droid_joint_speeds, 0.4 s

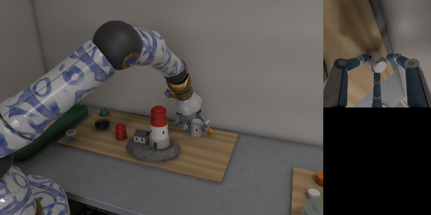R joints 50 53 42 84 -57 36 69, 653 -259 49, 40 -17 -90, 50 -78 37, 50, tips 0 -31 147, 29 17 147, -29 17 147. Torso joints 478. Base. Camera -252 -512 571, 83 35 -44, 38 -92 -2

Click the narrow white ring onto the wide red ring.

[-0.01, 0.01, -0.02, 0.00, -0.01, -0.02, 0.01, 0.80, 0.000, 0.004, -0.002, -0.003, -0.004, 0.000, 0.012, -0.006, 0.000, 0.000, 0.000, 0.000, 0.000]
